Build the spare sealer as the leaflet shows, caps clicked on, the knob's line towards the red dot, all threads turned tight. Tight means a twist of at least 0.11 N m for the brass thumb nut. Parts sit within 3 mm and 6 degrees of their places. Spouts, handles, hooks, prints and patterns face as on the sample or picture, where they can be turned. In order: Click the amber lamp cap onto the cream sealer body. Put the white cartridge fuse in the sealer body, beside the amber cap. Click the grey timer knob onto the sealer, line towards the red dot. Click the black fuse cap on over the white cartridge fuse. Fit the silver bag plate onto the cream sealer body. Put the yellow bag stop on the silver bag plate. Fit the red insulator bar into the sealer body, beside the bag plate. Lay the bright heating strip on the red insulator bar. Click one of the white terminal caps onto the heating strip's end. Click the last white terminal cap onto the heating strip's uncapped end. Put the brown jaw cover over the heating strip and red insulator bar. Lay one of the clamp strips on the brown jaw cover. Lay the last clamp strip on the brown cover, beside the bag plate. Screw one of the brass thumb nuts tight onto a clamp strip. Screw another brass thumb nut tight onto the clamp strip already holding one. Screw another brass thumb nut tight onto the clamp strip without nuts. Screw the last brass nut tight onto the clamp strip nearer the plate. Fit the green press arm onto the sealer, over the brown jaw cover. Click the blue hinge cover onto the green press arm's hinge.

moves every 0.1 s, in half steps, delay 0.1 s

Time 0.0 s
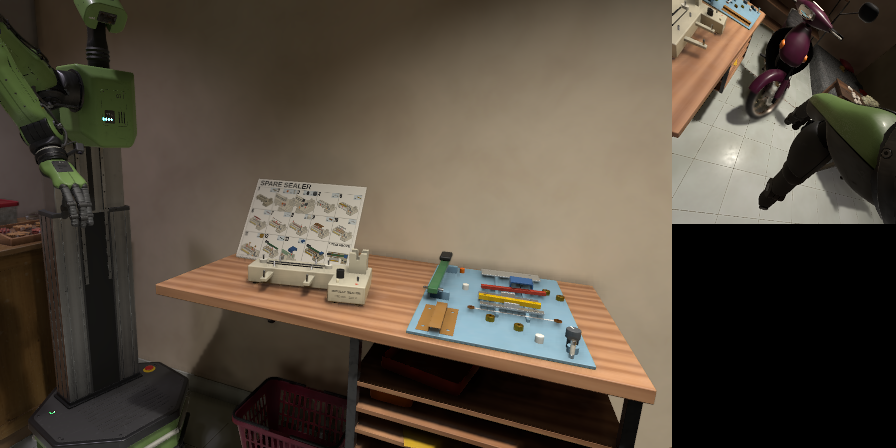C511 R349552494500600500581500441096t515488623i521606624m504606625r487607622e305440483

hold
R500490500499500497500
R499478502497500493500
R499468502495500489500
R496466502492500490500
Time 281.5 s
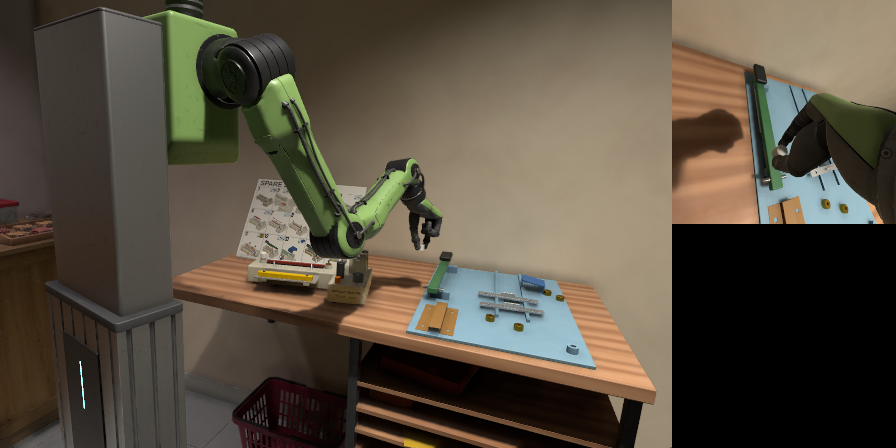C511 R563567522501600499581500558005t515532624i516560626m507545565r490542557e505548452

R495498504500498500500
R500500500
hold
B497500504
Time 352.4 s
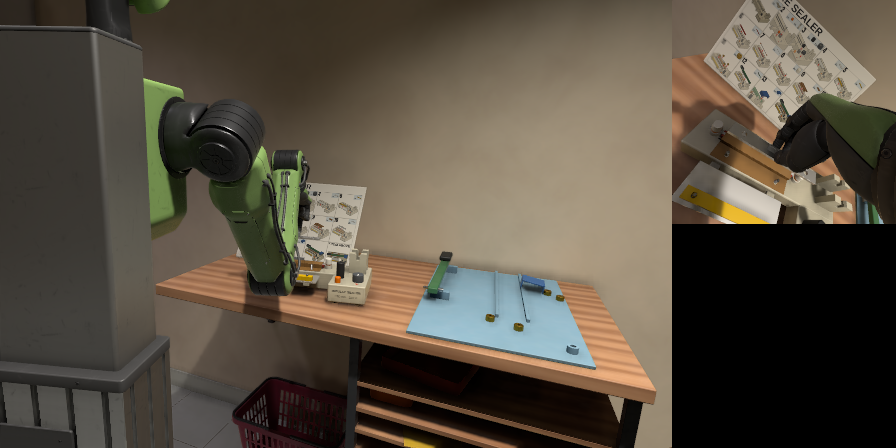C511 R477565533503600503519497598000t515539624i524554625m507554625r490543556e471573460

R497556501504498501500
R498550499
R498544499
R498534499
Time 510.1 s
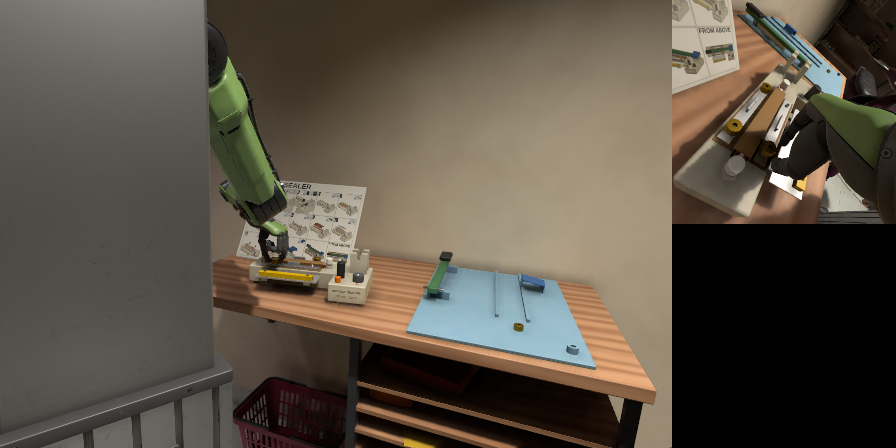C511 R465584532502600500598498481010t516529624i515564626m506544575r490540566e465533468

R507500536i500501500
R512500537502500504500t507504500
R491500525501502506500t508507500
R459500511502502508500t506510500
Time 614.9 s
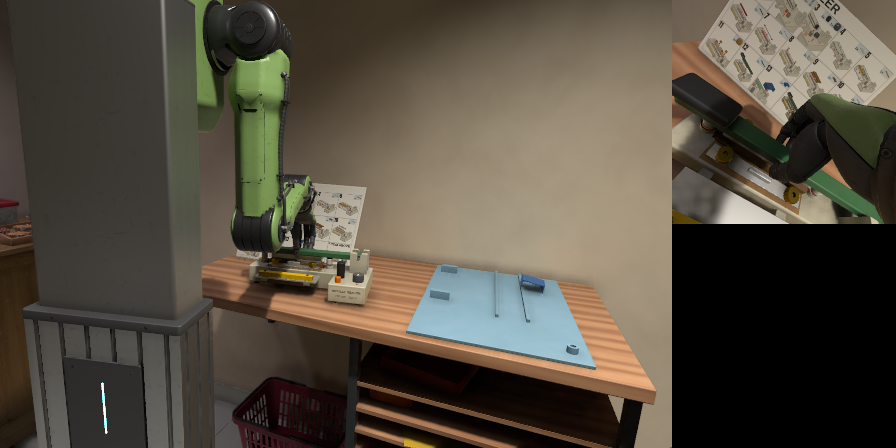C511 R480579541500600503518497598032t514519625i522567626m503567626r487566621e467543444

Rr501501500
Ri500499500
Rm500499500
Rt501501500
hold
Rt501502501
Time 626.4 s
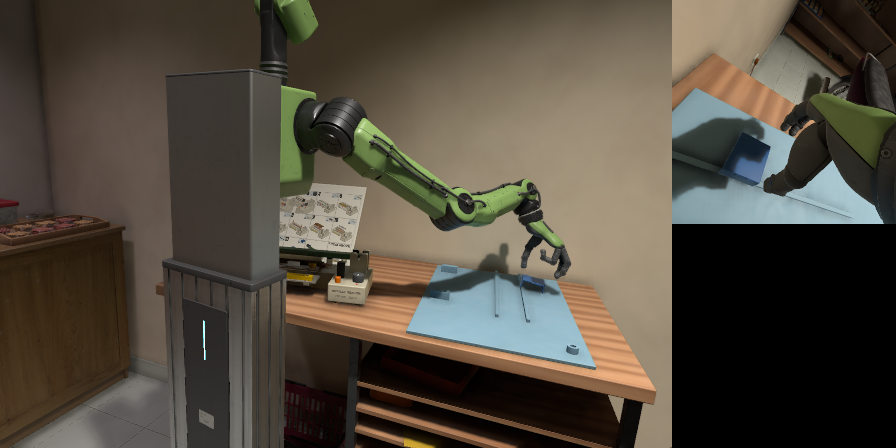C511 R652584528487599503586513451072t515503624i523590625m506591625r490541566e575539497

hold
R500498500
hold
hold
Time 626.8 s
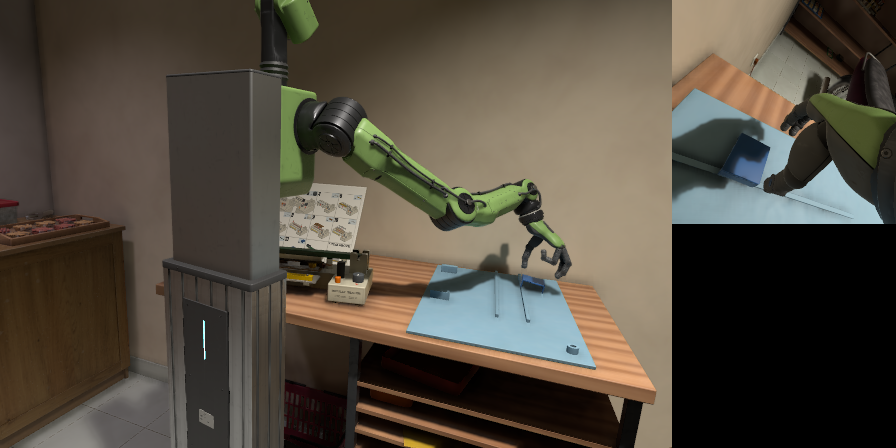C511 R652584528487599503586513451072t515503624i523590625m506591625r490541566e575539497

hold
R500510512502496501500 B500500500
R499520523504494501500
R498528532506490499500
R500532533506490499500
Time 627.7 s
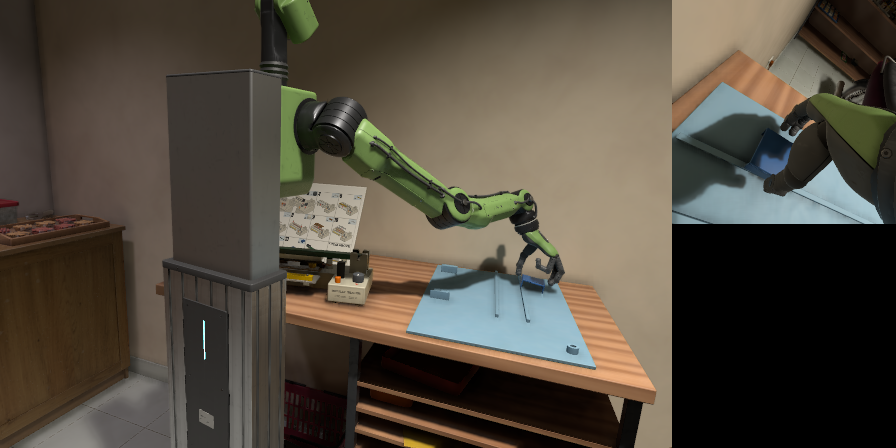C511 R652593536486599507590516459072t515503624i523590625m506591625r490541566e574539501

R500512500
hold
R499500502
hold
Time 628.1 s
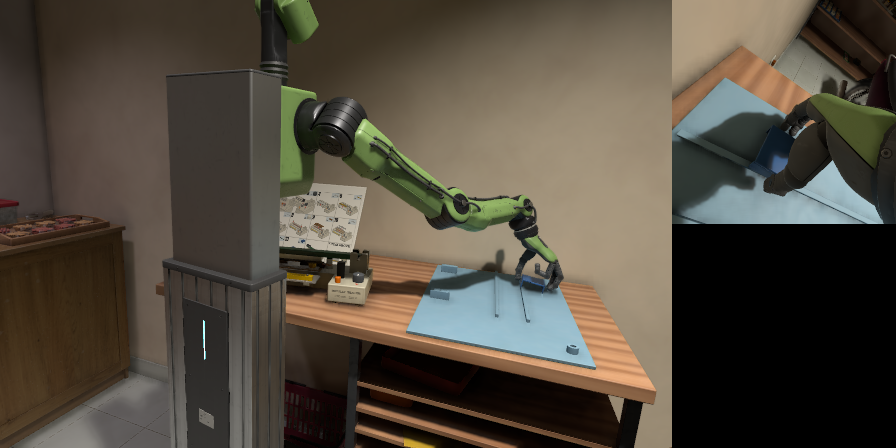C511 R652596536486599508590516459072t515503624i523590625m506591625r490541566e574540502

Rt500504500i500495500m500496500
Rt500505500i500494500m500495500
Rm500495500
Rt500504500i500495500m500495500
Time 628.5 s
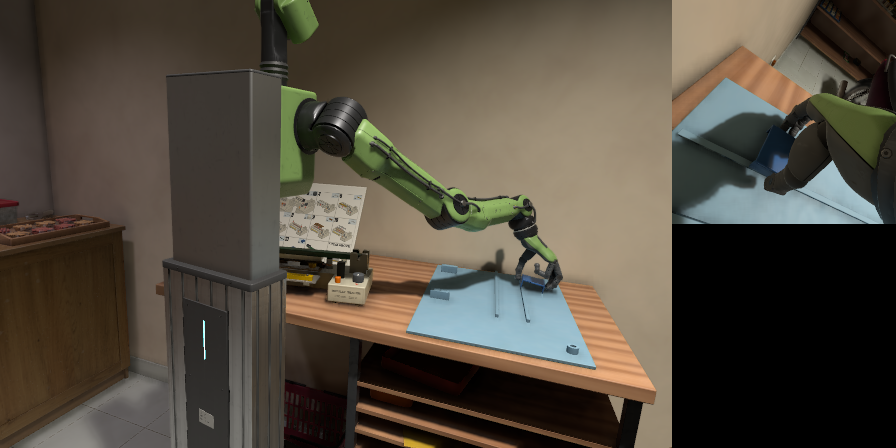C511 R652596536486599508590516459066t515506624i523586625m506587625r490541566e573540502

Rt500504500i500495500m500495500
Rt500504500i500495500m500495500
Rt500499500i501500500m500495500
Rt500503500i500499500m500499500
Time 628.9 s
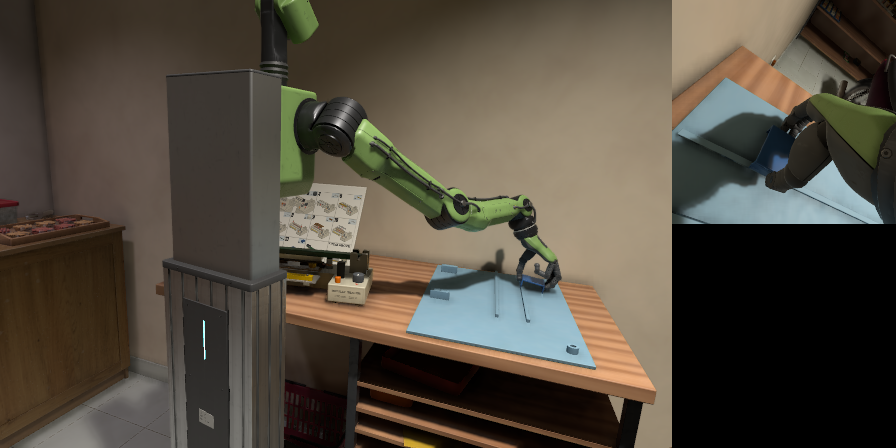C511 R652596536486599508590516459058t515508624i523581625m506582625r490541566e573540502

Rt500509500i500497500m500498500r500500499
Rt501514499i499494500m500497499r500500497
Rm500495499
Rt501513499i499493500m500494499r500500497
Rt500512499m500493499r500500497
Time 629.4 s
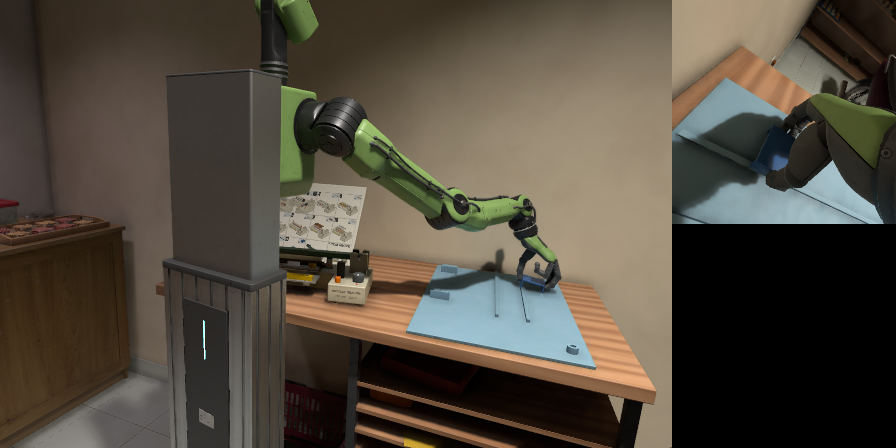C511 R652596536486599508590516459057t515510624i523582626m506582625r490541563e573540502

hold
Rr500501497
hold
R500494500e500492500
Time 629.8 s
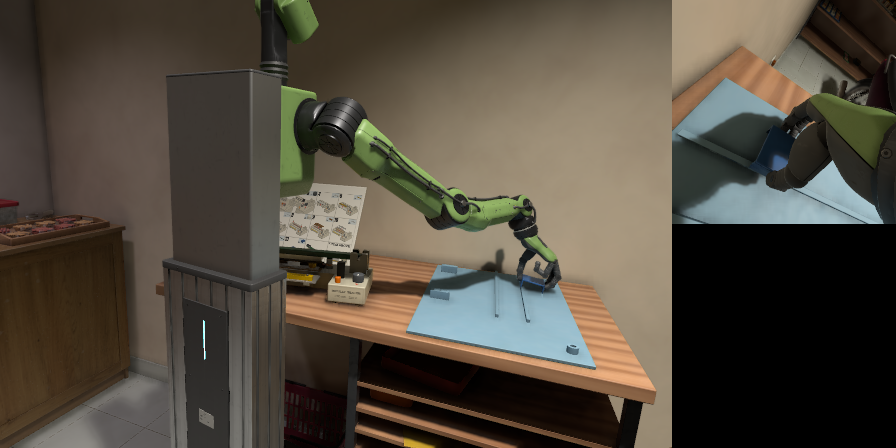C511 R652596536486599508590516459056t515510624i523581626m506582625r490541559e573540502

R500482500i500493499r500501497e500482500
R500470500e500470500
R500458500e500462500
R500450500e500456500
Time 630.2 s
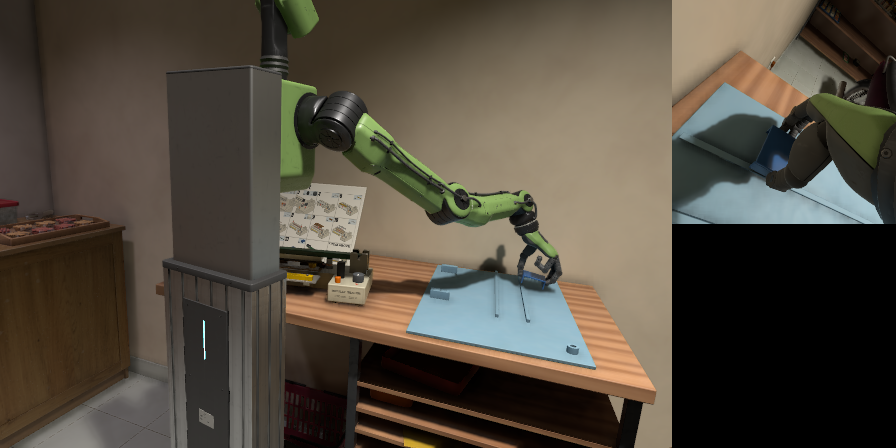C511 R652591536486599508590516459056t515510624i524581625m507581625r490542556e574537502

R500446500e500454500
R497450501e500454500
R497450501e500454500
R499454502e500454500
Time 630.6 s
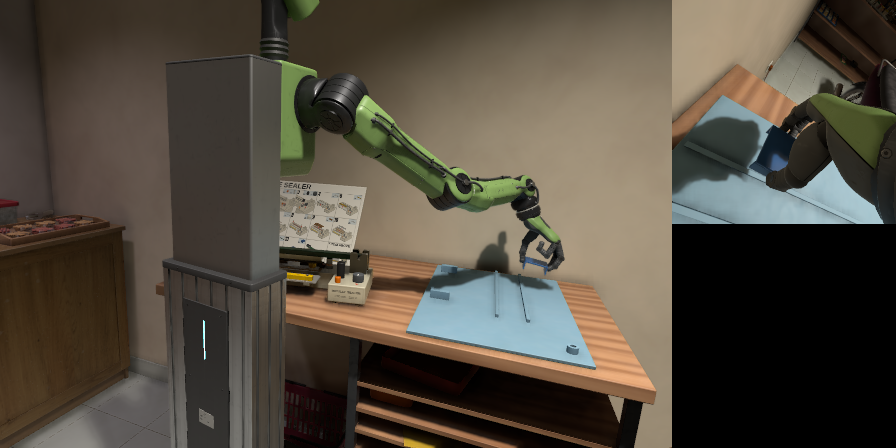C511 R652581536486599507590516459056t515510624i524581625m507581625r490542556e574528502

R500454500e502454501
R500456500e500454500
R500454500e500454500
R500456500e500456500
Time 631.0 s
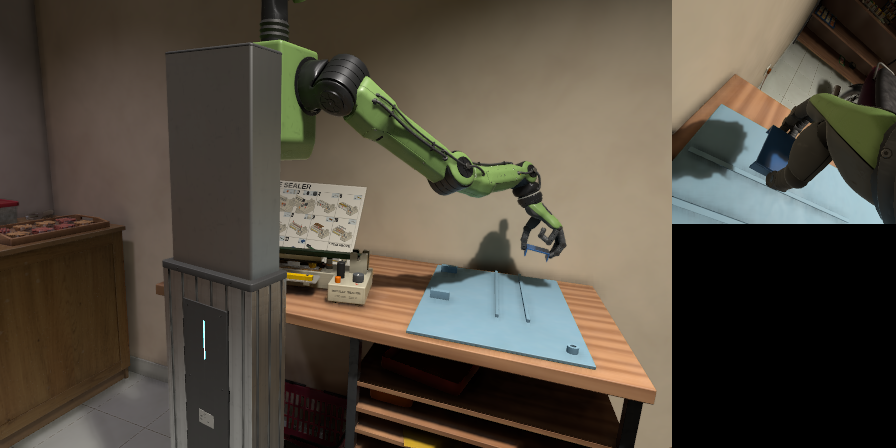C511 R652571536486599507590516459056t515510624i524581625m507581625r490542556e574518502

R500456500e500458500
R500458500e500458500
R500456500e500458500
R498460499e500458500
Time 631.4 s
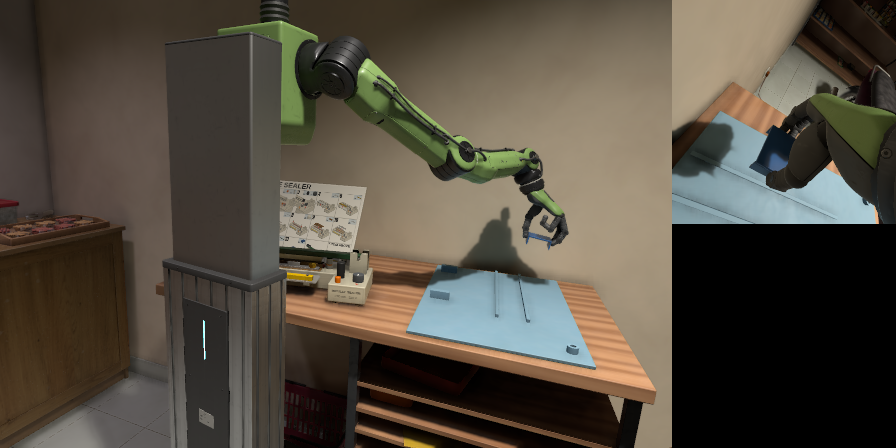C511 R652562536486599507590516459056t515510624i524581625m507581625r490542556e574509502

R498456499e500456500
R497456501e500454500
R499460502e499454502
R500472500e499460502
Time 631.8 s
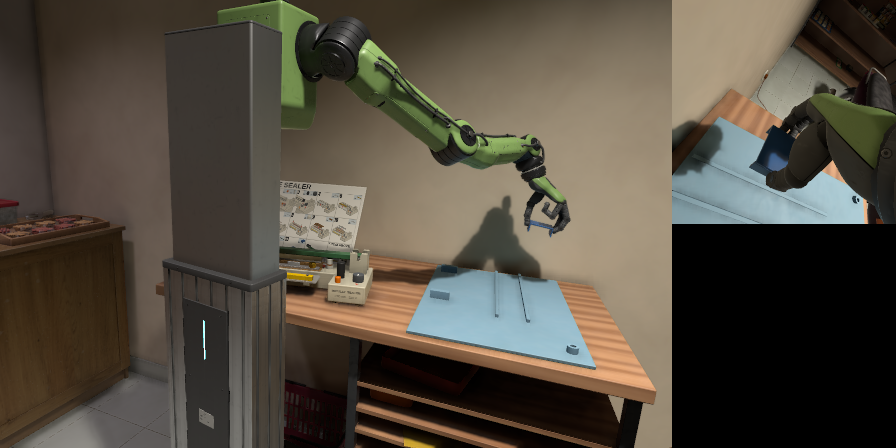C511 R652553536486599508590516459056t515510624i524581625m507581625r490542556e574500502

R500484500e499476502
Rt502513500r500501500
hold
hold
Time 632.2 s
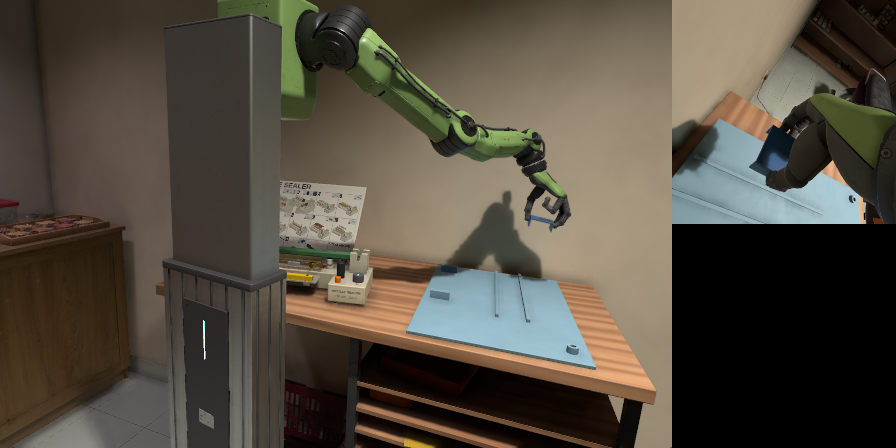C511 R652550536486599508590516459056t515510625i524581625m507581625r490543556e573494502

hold
R485502497497496498500
R467506495492490495500
R442514490488482492500
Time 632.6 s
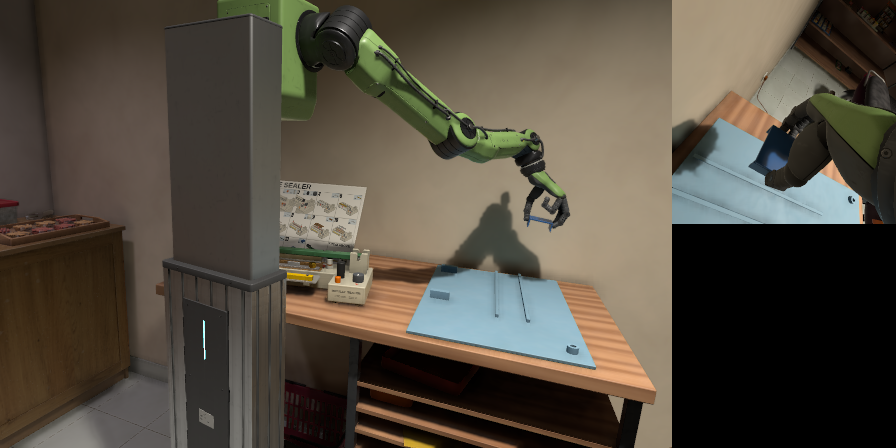C511 R650551536487599506591514461056t516510625i524581625m507581625r490543556e573496501

R424514488488476490500
R406518483489470488500t500513499
R396516480490468489500
R391516476492468490500
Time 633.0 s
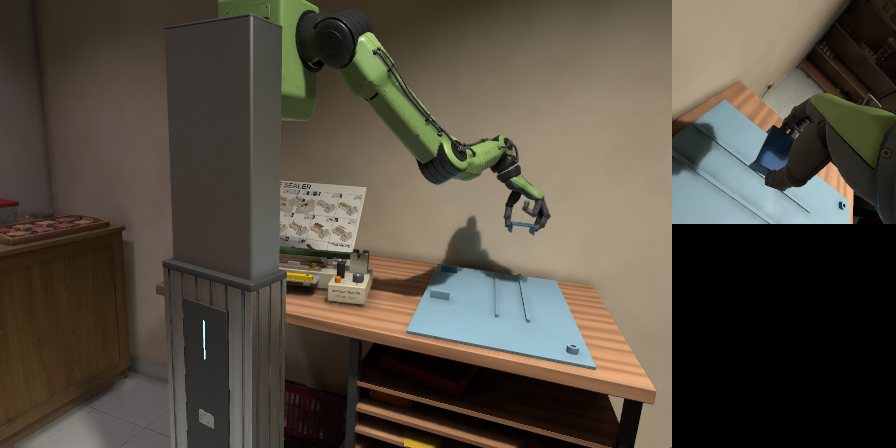C511 R634554532495600496597504477056t516510625i524581625m507581625r490543556e564510487

R391514476497466491500
R391516476498464492500
R391514474499464494500
R392514472499464497500
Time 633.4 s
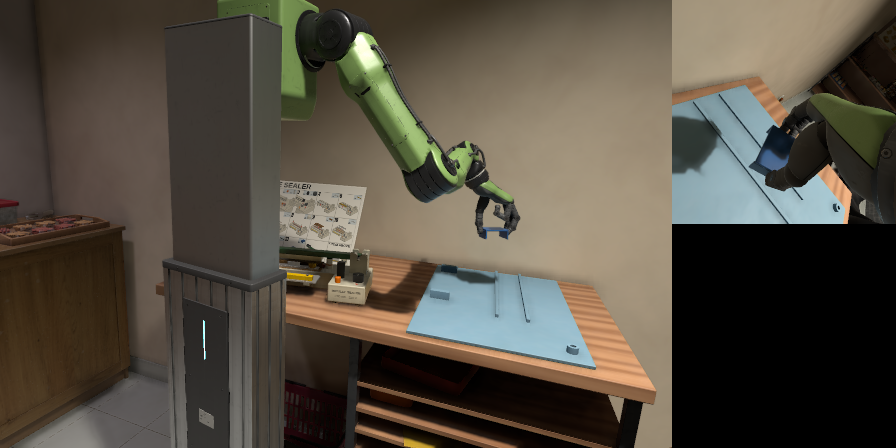C511 R612557526503600493600497502056t515510625i524581625m507581625r490543556e553517466

R392512472501462498500
R392512472502462501500
R391510469501464503500
R392510467501464506500
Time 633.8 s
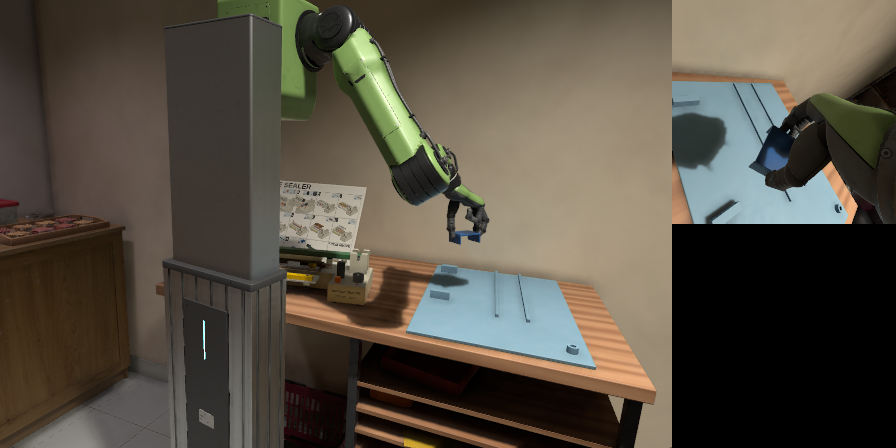C511 R590559520506600495596496528056t515510625i524581625m507581625r490543556e543516446

R392510467503462507500
R392508467503462507500
R393508466503462509500
R393508466503460509500
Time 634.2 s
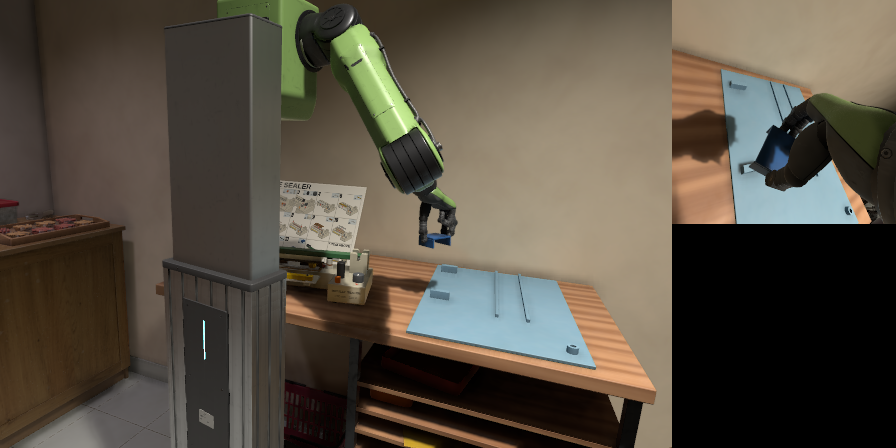C511 R569560513503600497585499553056t515510625i524581625m507581625r490543556e535509429

R394508464503460509500
R400504463504464512500
R407502463505468511500
R425500468503474509500
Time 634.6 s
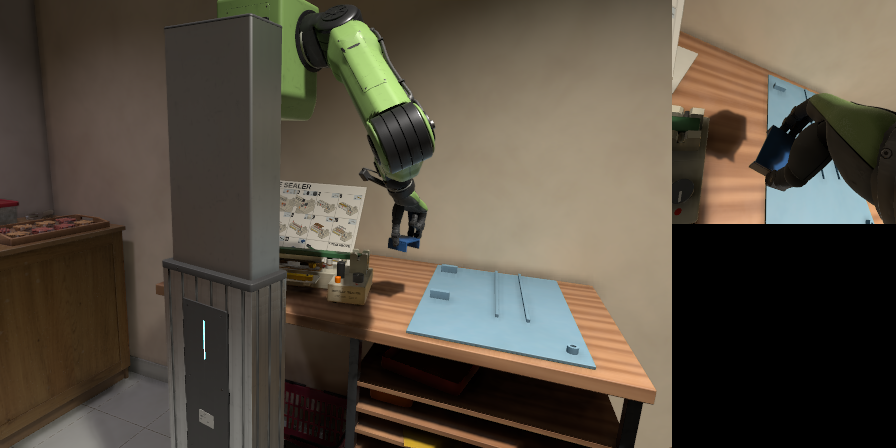C511 R548561507497600500568502573056t515510625i524581625m507581625r490543556e528499417

R445498474501480506500
R469498485
R490500493501496503500
hold
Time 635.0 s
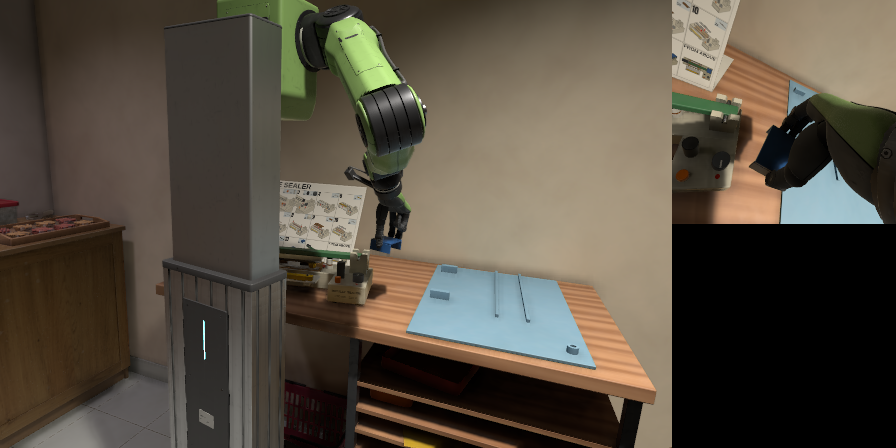C511 R538561502494600501559503581056t515510625i524581625m507581625r490543556e522493411

R501500498
B500500501
B500500508
B499500523
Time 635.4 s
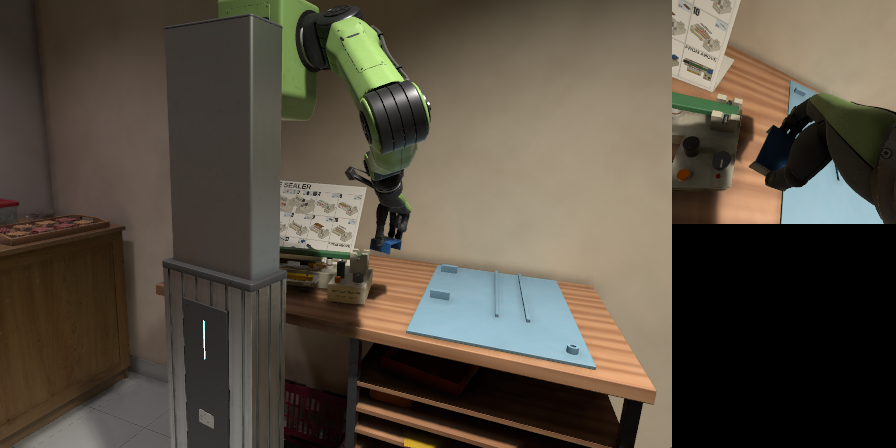C511 R538561502493600501558503581056t515510625i524581625m507581625r490543556e524492410

Rt499513499 B498500540
R501500503 B498500555
B498500565
B497500572
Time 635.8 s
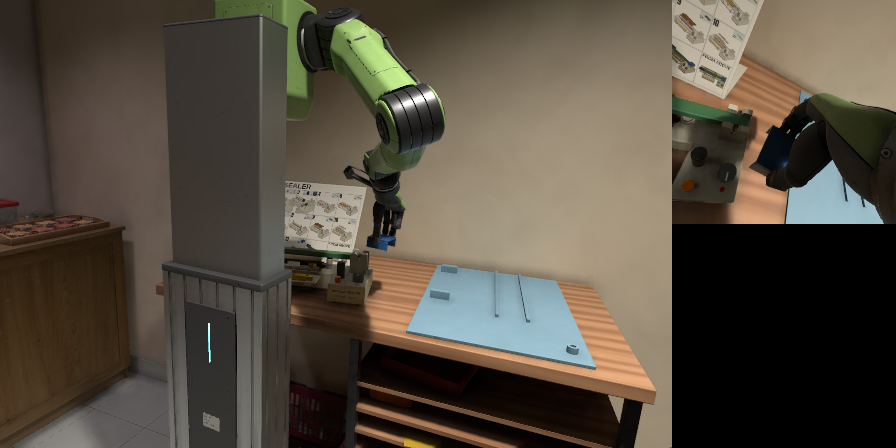C511 R535561511493600500548503588056t514510625i524581625m507581625r490543556e531492416

B497500574
B497500572
B497500566
B498500556
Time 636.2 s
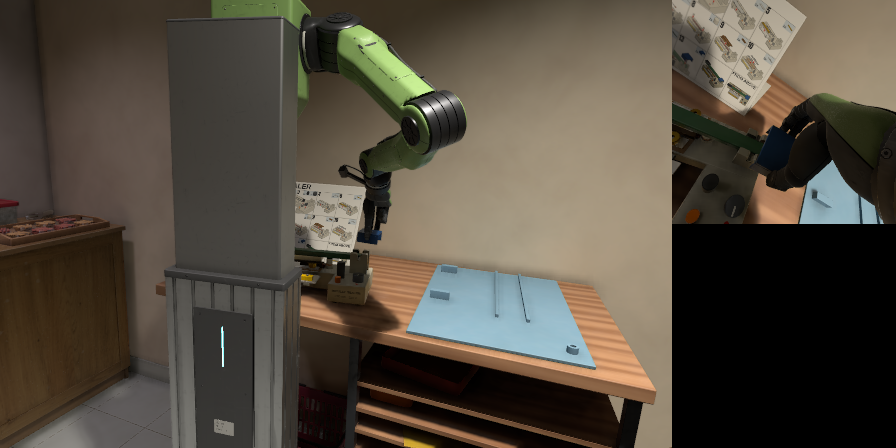C511 R528561525493600499529503596056t514510625i524581625m507581625r490543556e544492432

Rt502513499m499494499 B499500543
B499500527
hold
hold
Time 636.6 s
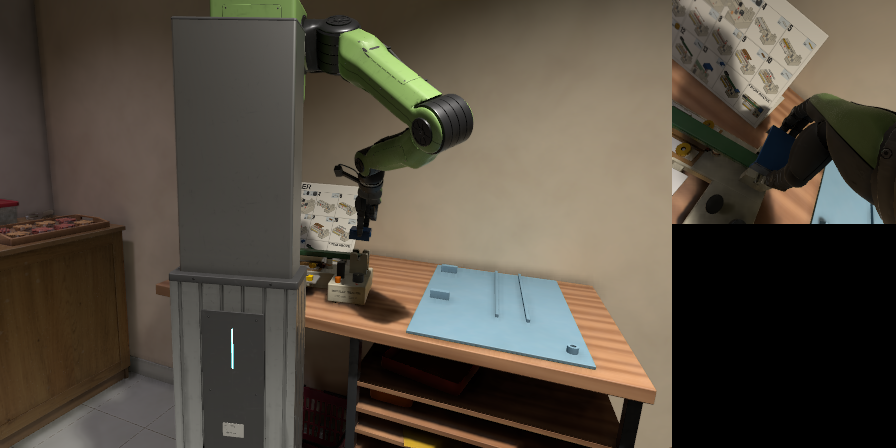C511 R523561532493600498518503598056t515510625i524581625m506581625r490543556e550492443

hold
hold
hold
R500502500
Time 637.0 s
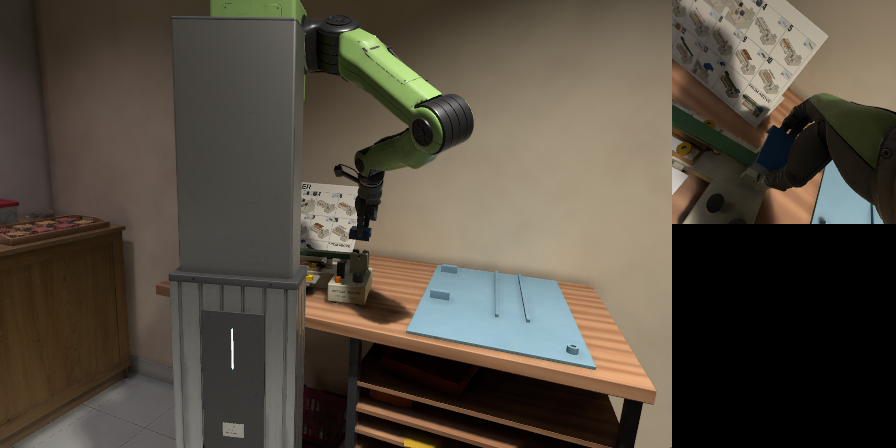C511 R524561532493600498518503598056t515510625i524581625m506581625r490543556e550492443

R501512498500502500500
R502524497498504499500
R502532497501504498500
R500534500
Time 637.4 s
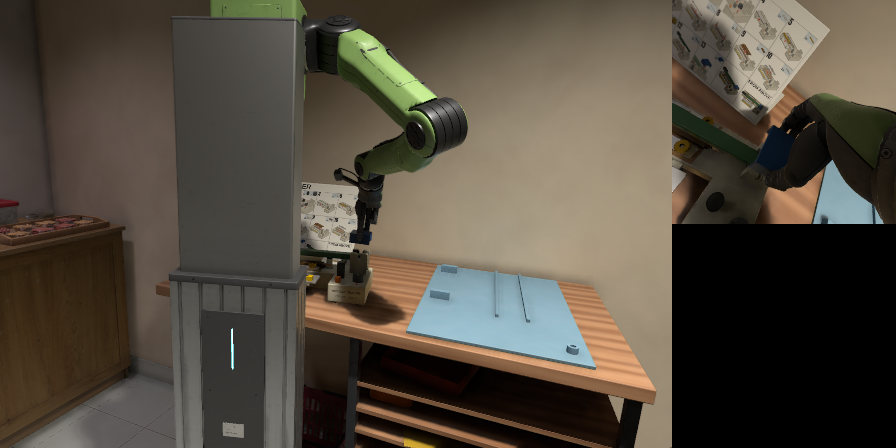C511 R524564531493600498520504598056t515510625i524581625m506581625r490543556e547494442

R500528500
R500520500501500498500
R500510500
R500504500
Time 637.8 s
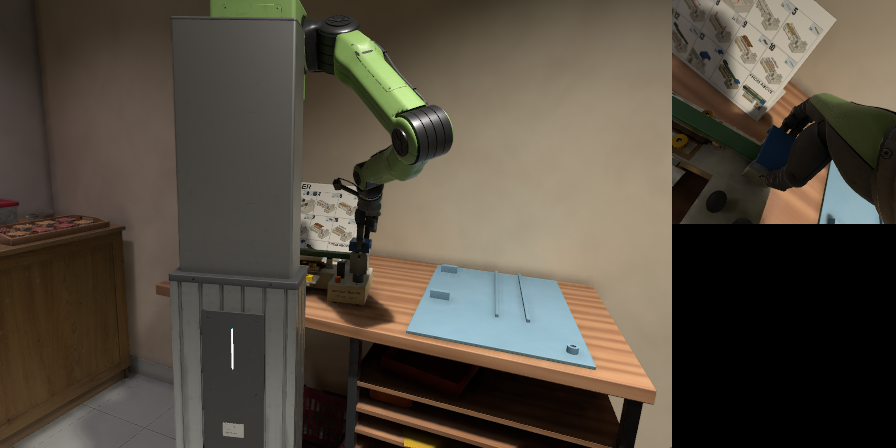C511 R524570531494600499520502598056t515510625i524581625m506581625r490543556e541497440

hold
hold
R500504500t500513499
R498508499
R498512499
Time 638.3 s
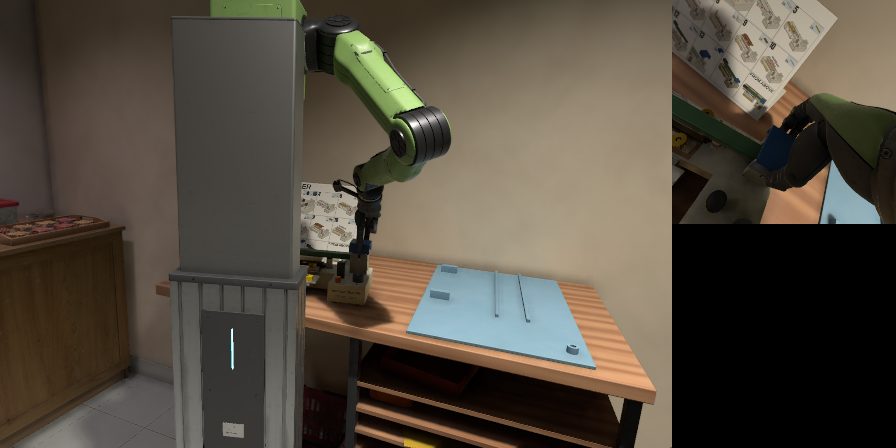C511 R524571531494600499520502598056t515510625i524581625m506581625r490543556e540498440

R498512499
R500512500501498498500
R499510502
R499512502
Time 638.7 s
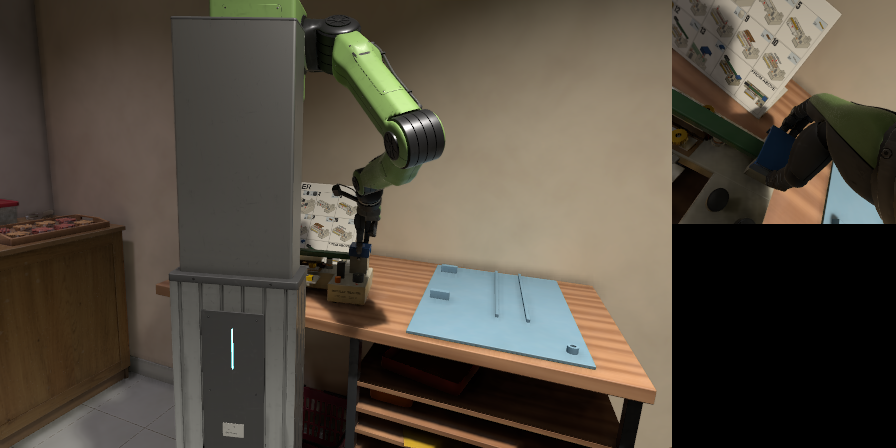C511 R524573531495600499519502598056t515510625i524581625m506581625r490543556e538499440

R500512500
R500512500
R500510500500500500500
hold
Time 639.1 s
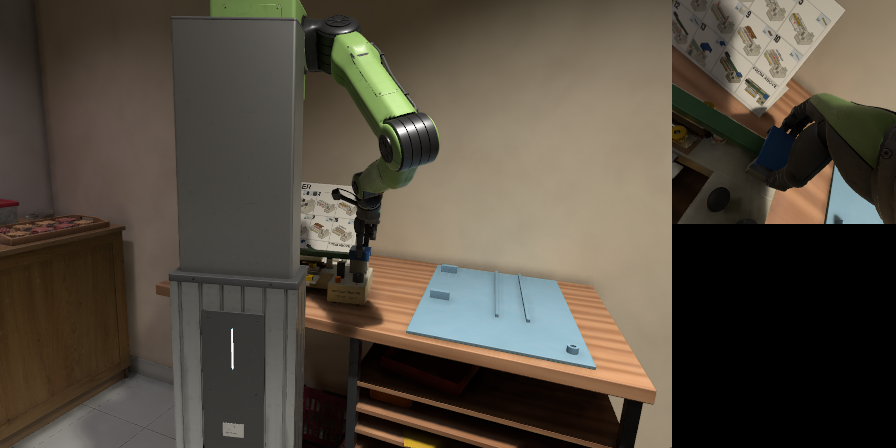C511 R524575531495600500520501598056t515510625i524581625m506581625r490543556e535501440

R500502500
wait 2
Rt501526496i499488499m500489498r500499501
R501502498t503543488i498479496m500480494
R499506497t505553482i498474494m500475492
R501510496i498473494
R502514494t505553481i498472494m499474492r500501499
